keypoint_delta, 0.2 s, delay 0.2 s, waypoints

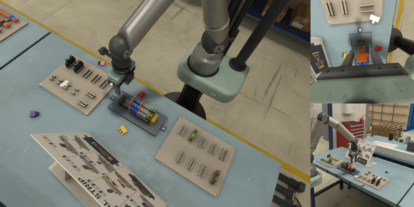R -50 717 487, 0 100 0, 52 0 86, 51. Base. Camera 840, 10 86 50, 99 -12 0

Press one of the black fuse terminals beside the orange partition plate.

R386505586500500499500500498
